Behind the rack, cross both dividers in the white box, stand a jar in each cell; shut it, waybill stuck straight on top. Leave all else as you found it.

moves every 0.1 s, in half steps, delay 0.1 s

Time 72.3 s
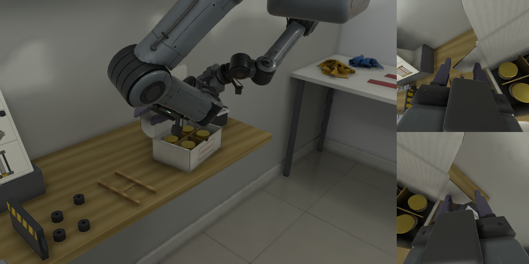C527 R500621571431557544505443582054e599559594 L462622512430557544572557540055e475557418

R508500479483514510500e499510489 L522496499516486488500
R513496476477518513500e503510488 L527496496522482485500
R515494471476520515500 L531494501524480485500
R513494467475518516500 L535494504524480485500e531526501
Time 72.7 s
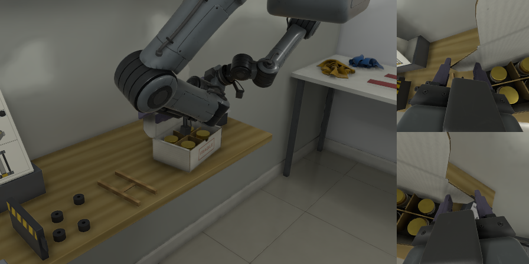C527 R502621568432558545520456587055e599561592 L466621511430557543571544555056e478559418

R507492464475518516500 L537492509525482484500e541530494
R503492463475518516500 L536492512525482484500e547532491
R503494463475518516500e511524466 L535494513525482484500e548532493
R499496465475518516500e520528458 L531494514525482484500e549530492
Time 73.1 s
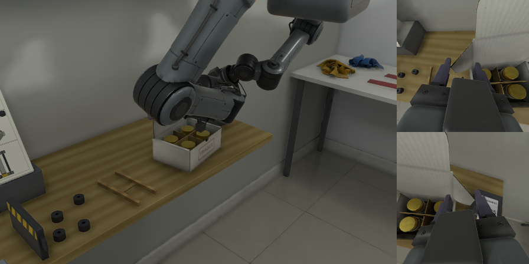C527 R505619561432558545538476589055e600565586 L473619512430557543564524573055e487566418

R498496468475518516500e523528454 L527494516525482484500e550528494
R495496471478516515460e522524457 L523496516522484485460e547524498
R494496478484512512460e516518464 L518496514517488490460e539518497
R496496486490508507460e511510477 L511496508510492493460e525512497
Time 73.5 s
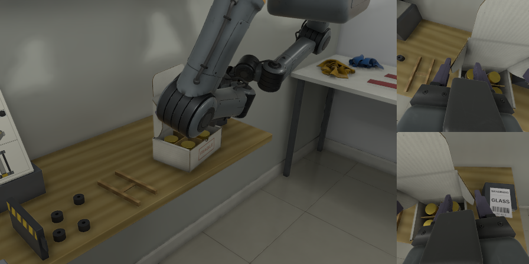C527 R504618555431558544551496586055e605571577 L479618515431558543555504583055e497572417

R497498493495504503460e506504489 L504498505505496496500e513506499
R496500497498500501471 L501500502502500499460
L501500502501500502468
L500500500500500500500
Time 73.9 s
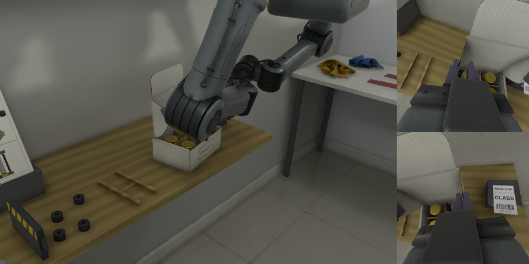C527 R504618554431558544554500584003e606572573 L480618515431558544553500585016e501573417

R500500500
hold
hold
R505504497501500502500 L504504498502500504500
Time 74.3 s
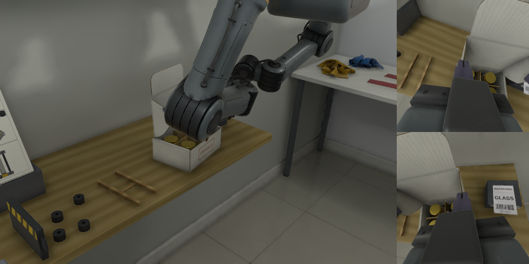C527 R504618554431558544554500584002e606572574 L480618515431558543553500585003e501573417

R510508493e519506484 L511506495504500505500e522506490
R520514486502500504500e533510471 L519514489506500508500e537510480
R526522481502500504500e538510467 L527522483508502512500e547512478
R530530479504500503500e539508464 L529528482509500514500e552512480
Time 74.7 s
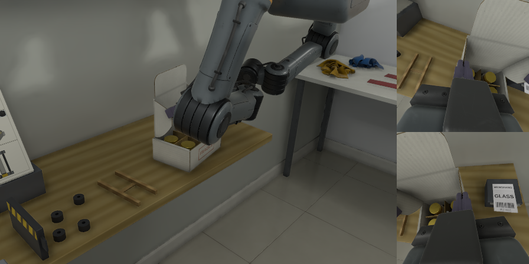C527 R507619552429555545554500584003e610573570 L482619514427551546553500585003e506575415

R528534480504500505500e538506463 L529532482509500514500e554510484
R526536481503498505500e535504466 L526534485509500514500e553510486
R525538484502498504500e526504475 L525536486509502514500e553508491
R522540485504500503500 L521538488509502514500e551508496
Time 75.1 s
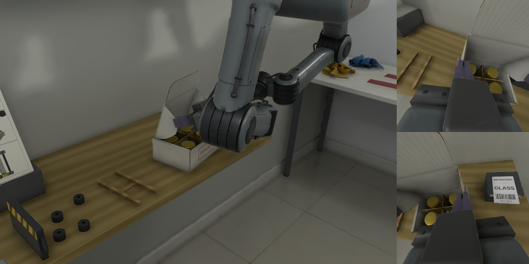C527 R513625549426549547554500584003e618575563 L488625510422539549553500585003e518577411

R518542487504500503500 L519540489509500514500e553508504
R515542489502498504500 L516540492509500514500e552506511
R512540492502498504500 L513538494508502512500e549506515
R506530495503500501500 L509530496504502509500e539504513
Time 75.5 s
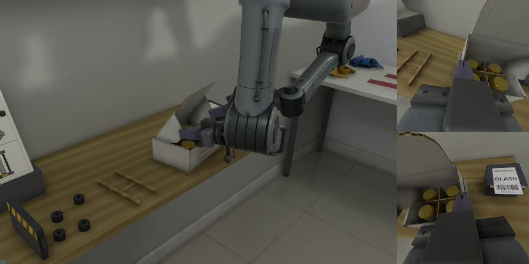C527 R517634546424545548553500585003e620576559 L492633507418525552553500585003e529579412

R503520496500500500513 L505520497503500505500e525502510
R501512497 L504510500e511500504
R500506500 Le504500498
R498504501499500498500
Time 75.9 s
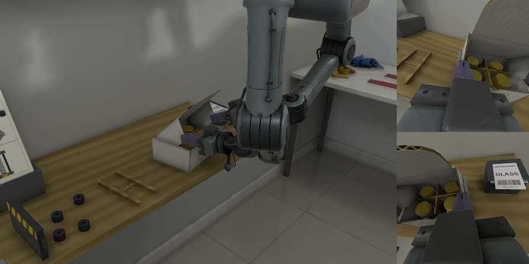C527 R518637545424544548554500584008e620576556 L493637507417520552553500585003e535579414

R499500503
hold
hold
hold
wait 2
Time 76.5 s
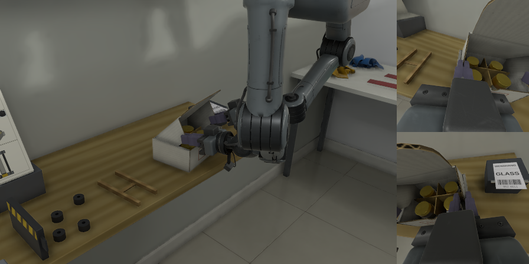C527 R518637545424544548554500584016e620576556 L493637507417520552553500585003e536579414

R501500502
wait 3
R509496496
R521488488
R534472473498496496500e539490488
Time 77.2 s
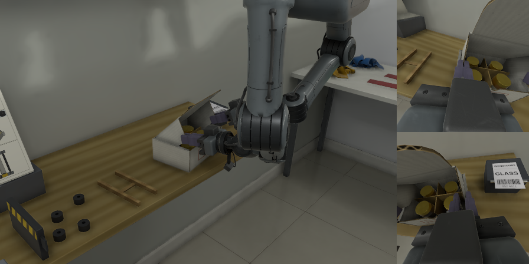C527 R519637545424544548554500584016e620576557 L493637507417520552553500585003e536579414

R540454459498492492490e560484483
R541436450497486488500e557480495
R533422447494482483500e554476501
R512410459493480481500e545480497 L499502503
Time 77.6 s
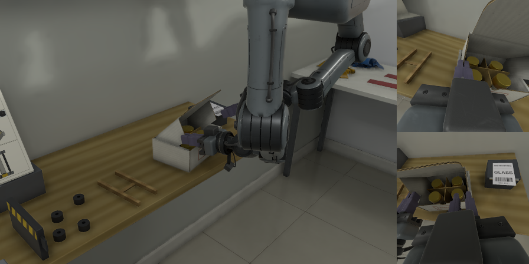C527 R528625535424551541546498589016e631573555 L493637507417520552553500585003e536579414

R491406471493478481500
R470406488493478481500
R454414501493478481500
R446444512492478479500
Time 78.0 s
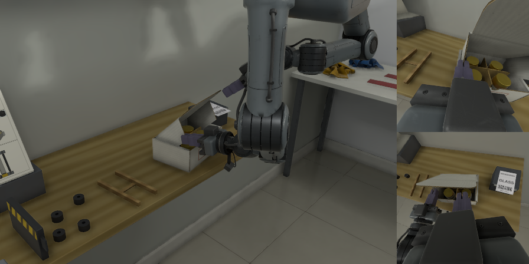C527 R524605530428565525531497595002e636571554 L493637507417521552553500585003e536579414

R446476516492478482500
R455510517493480486500
R470536516496486486500
R495544504498492490500
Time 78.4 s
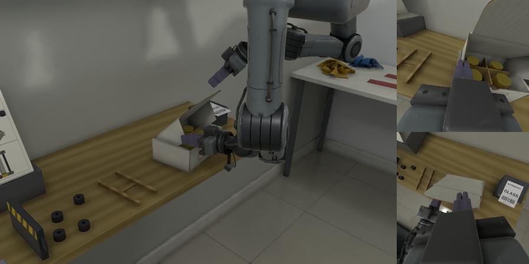C527 R514602533434574511515499599002e625573560 L493637507417521552553500585003e536579414

R515540491
R524538485
R522536485499500503500
R519538489502500508500
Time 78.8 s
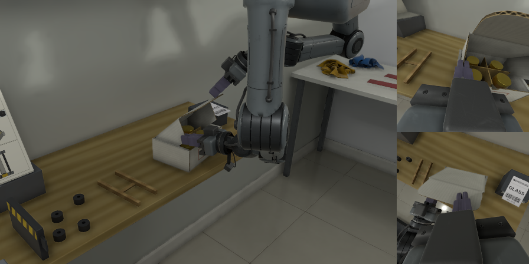C527 R516610532436576509513500599002e628571565 L493637507417521552553500585003e535579414

R515542491502500514500
R513542494502500523500
R509540496504500531500
R504538500505500535500
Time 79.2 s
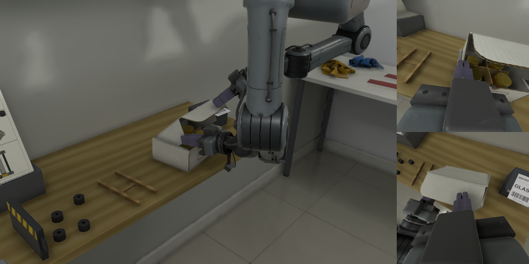C527 R519618530425566510513500599002e634568565 L493637507417521552553500585003e535579414

R500536500505498535500
R500526500503498525500
R502518499500500515500 L500498500500500500515
hold
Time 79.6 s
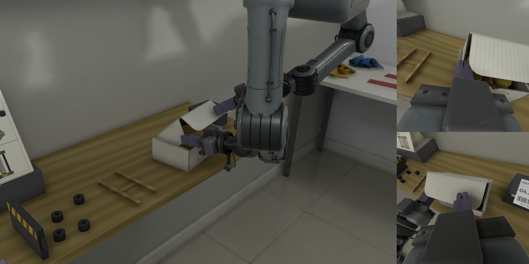C527 R518623531412547511513500599002e636567565 L493637507417521552553500585003e535579414

hold
hold
hold
R500504500500500500500
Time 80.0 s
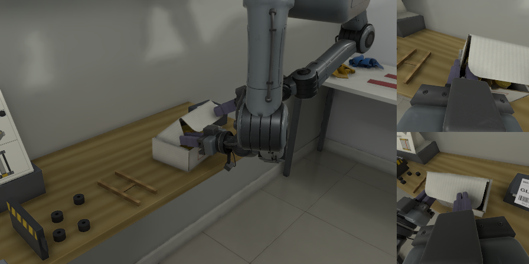C527 R519624530412546511513500599002e636567565 L493637507417521552553500585018e535579414

hold
hold
hold
L508498494
L517494485500502500500e516496482
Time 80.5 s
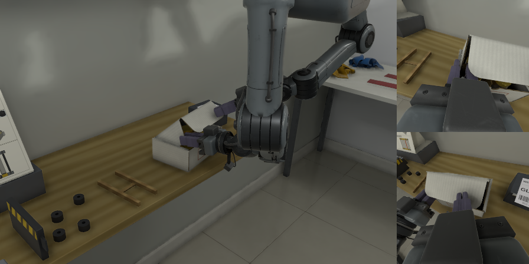C527 R519624530412545511513500599002e636567565 L493637507417521552553500585018e535579414

L518490476496508500500e507488455
L509484467488516499488
L483476464480528496500
L460474466473538495500
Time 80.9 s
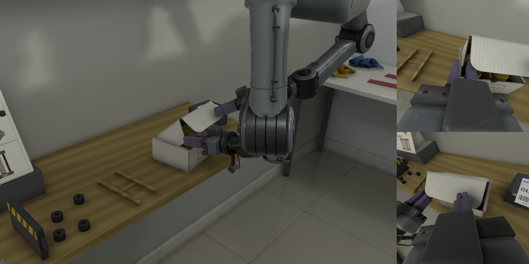C527 R519624530412545511513500599002e636567565 L497635502421524556559503581018e535577405

L448474478471544494500
L450474492470546492500
L450476512470546492500
L453480531471546494500
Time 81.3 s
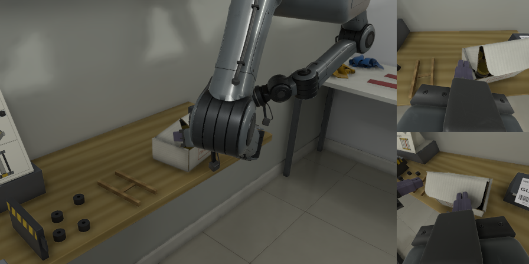C527 R519625530412546511513500599002e637567565 L487629497443542571581515557001e510563385

L453480546471546494500
L455482554468546493500
L465488556468544493500
L479492558470544492500
